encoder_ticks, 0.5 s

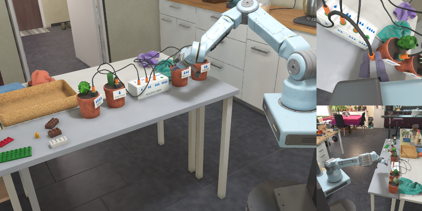R joints 67 68 72 118 72 -88 -83, 590 -259 909, 58 -55 -60, -27 -82 50, 12. Torso joints 504. Base. Camera 536 1239 1484, 8 -88 -46, -100 -7 -4
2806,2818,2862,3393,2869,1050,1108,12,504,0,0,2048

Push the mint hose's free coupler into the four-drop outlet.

2774,2867,2861,3359,2799,933,1386,0,504,0,0,2048
